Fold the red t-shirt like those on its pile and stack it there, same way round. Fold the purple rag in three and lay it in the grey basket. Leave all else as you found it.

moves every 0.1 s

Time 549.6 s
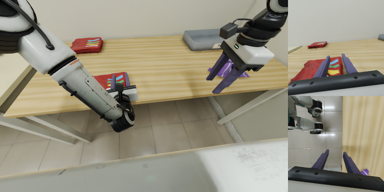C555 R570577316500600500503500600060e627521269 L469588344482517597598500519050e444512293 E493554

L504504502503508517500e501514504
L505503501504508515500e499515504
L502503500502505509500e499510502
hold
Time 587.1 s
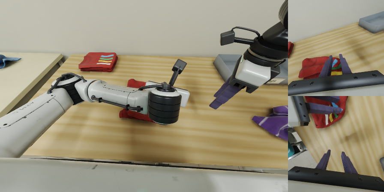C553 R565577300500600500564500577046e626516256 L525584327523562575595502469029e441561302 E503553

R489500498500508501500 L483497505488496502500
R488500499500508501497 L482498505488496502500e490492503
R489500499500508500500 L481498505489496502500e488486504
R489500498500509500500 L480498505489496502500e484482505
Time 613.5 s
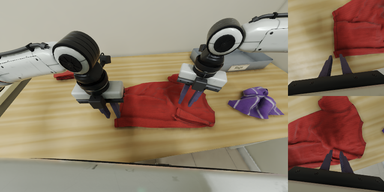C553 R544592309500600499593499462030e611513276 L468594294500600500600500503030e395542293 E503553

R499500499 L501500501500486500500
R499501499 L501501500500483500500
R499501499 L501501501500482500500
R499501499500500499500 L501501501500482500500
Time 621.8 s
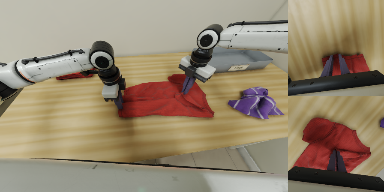C553 R554603333502600497560497420004e605518283 L470606316500600501497499600022e398546294 E503553

R502511505500502500500 L500503508
R502511504500502500500 L500502508
R501506502 L500498507
L500494506
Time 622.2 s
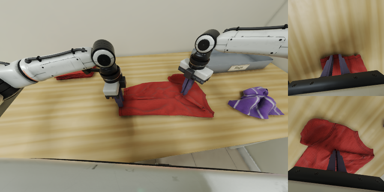C553 R554606334502600497558497419004e604521284 L470606319500600501497499600022e399547295 E503553

R500500500 L500489506
L500485506
L500481505
L500480504
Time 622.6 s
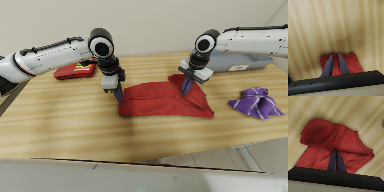C553 R554606334502600497558497419004e604521284 L470599321500600502497498600022e400544296 E503553

L500487502
hold
hold
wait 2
R500500500500500500518 L502500505500501500500
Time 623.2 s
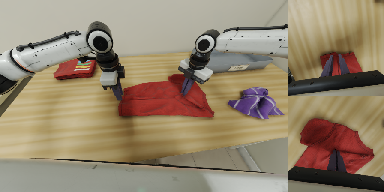C553 R554606334502600497558497419004e604521284 L470597321500600502497498600022e400542296 E503553

R500500501 L503499511500501500504
R499501504 L503498513500501500500
R497502506 L503498512500501500506
R496502507 L503499512500501500500
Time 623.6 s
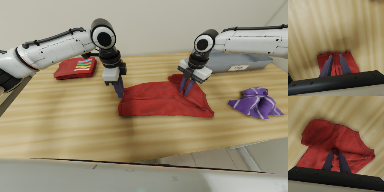C553 R554607335502600497558497419022e603521285 L471597326500600501499499600028e403542298 E503553

R496501508 L503499513500502500500
R496500509 L503498513
R497500509 L503498512500501500504
R497501508 L503498512500501500500
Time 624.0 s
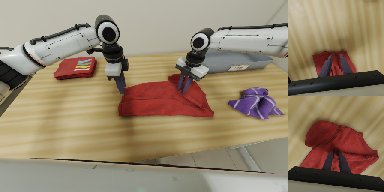C553 R552607339502600497558496419022e600522287 L473596332500600501501499600032e406541299 E503553

R497500508 L503498512500501500500
R498494509 L503499513500502500500
R499488509 L503499513500502500504
R499482509 L503498512
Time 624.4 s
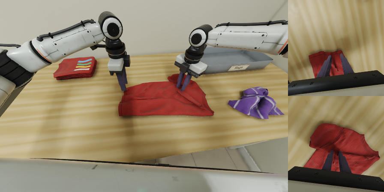C553 R551604343502600497558497419022e597522288 L474595338500600500504500600036e410541301 E503553

R498478509e492489502 L503498511500501500500
R498478509 L502499507e504494502
R499482510500501500503 Le500497500
R499488510502502500500
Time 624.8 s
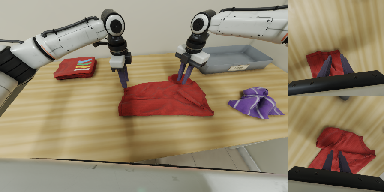C553 R551596347502600497558497419022e594518289 L475595341500600500504500600036e412539302 E503553

R499492511504503499504
R499494511505504499500
R500495512504504500506
R501496512504504500500
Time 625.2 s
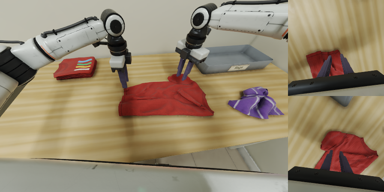C553 R551592352502600503553501415028e593516290 L475595341500600500504500600036e412539302 E503553

R501497512505504500500
R501497512505504500500
R502497512505504500504
R502497513505505500500
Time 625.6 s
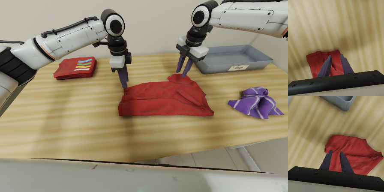C553 R551591357503599510548507413032e592516290 L475595341500600500504500600036e412539302 E503553

R503497513504504500500
R503498513504504500500
R503499513505504500504
R503499513505504500500
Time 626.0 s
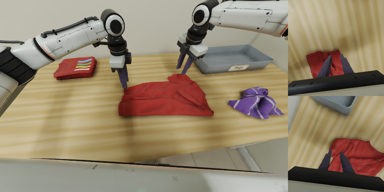C553 R552590363504599516542513410036e592516290 L475595341500600500504500600036e412539302 E503553

R503499512504504500500
R502500508
R500500503501501500500
hold
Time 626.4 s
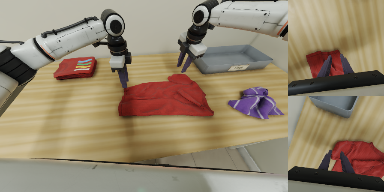C553 R553590366504598520539517409036e591517290 L475595341500600500504500600036e412539302 E503553

hold
R501509503499503501503 L500506500
R502518505498507503504e494508505 L501512500
R501520505497508503500 L501514500
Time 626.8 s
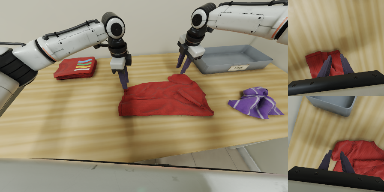C553 R553594368503598518533516407036e590518291 L475597341500600500504500600036e412541302 E503553

R501517504498508503506 L501513499
R501517504498509503500 L500512499
R501516504498509504500 L500512500
R500514502497508504500 L500512500
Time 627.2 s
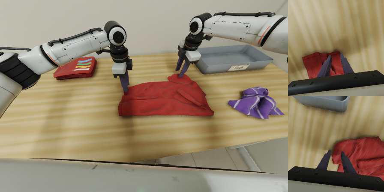C553 R554601369500599514520514403042e587523294 L475603340500600500504500600036e412543301 E503553

R499513500498507503500 L500511500
R499511500499504502500 L500510500
R500510500500502500503 L500510500
R500509501500500500500 L500509500
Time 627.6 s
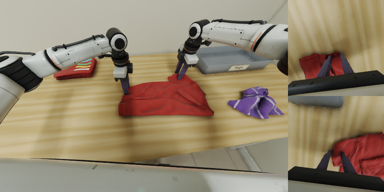C553 R554606370498599512513512402042e586527294 L475607340500600500504500600036e412546301 E503553

R500508500 L500508500
R500504500500500500500
L500502500
R500502500
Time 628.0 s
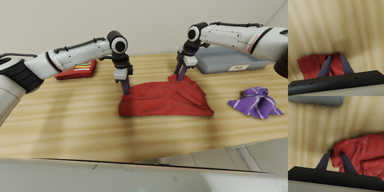C553 R554608370498599512513512402045e586528295 L476609340500600500504500600036e412546301 E503553

R500502500500500500489 L500502500500500500490
L500502500500500500490
L500502500500500500490
hold
hold
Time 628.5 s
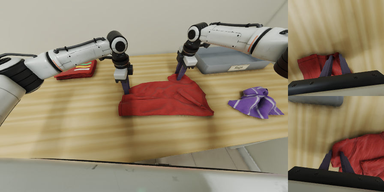C553 R554608370498599512513512402034e586528295 L476609340500600500504500600027e412546301 E503553

hold
R500502501500500500490 L500502500500500500494
hold
hold
R501502500
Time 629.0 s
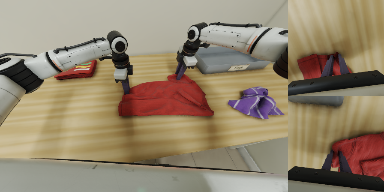C553 R554608370499599512513512402024e586528295 L476609340500600500504500600021e412546301 E503553

R501502500500500500490 L500502500499500500491
hold
R500502501 L500502500500500500500
hold
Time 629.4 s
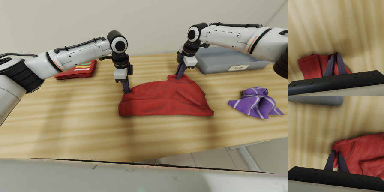C553 R554608370499599511513512401014e586528295 L476609340500600500504500600012e412546301 E503553

hold
R500502501500500500493 L500502500500500500494
R500502501500500500493 L500502500500500500494
R500502500500500500495
hold
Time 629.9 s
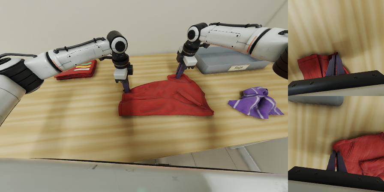C553 R554608370499599512513512402006e586528295 L476609340500600500504500600004e412547301 E503553

hold
hold
hold
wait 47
R501499500 L499499502
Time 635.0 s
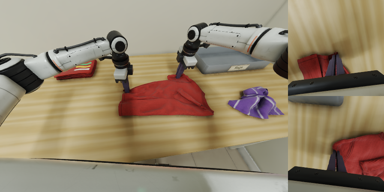C553 R554608370499599512513512402004e586528295 L476609340500600500504500600004e412547301 E503553

R501497501 L499497504
R500495501 L499496506
R500495501 L498495507
R500496501501500500500 L498496507
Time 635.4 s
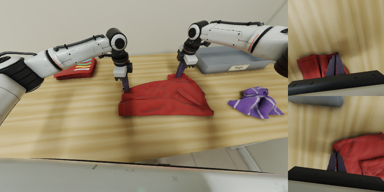C553 R554607370498599511513512402004e586527295 L475607343500600500504500600004e412546301 E503553

R500498501502501500500 L499498508
R500498501 L498499509
R500499502501501500500 L498499510
R500499502 L498500511
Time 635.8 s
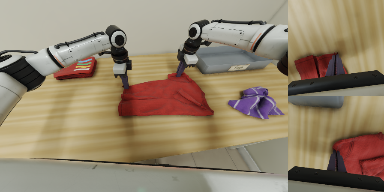C553 R554606370499599514512514402004e587527294 L474607347500600500504500600004e414545302 E503553

R500499502502501500500 L498500512
R501499502 L498500512
R501499502502501500500 L498499513e505494502
R501499502 L498500515
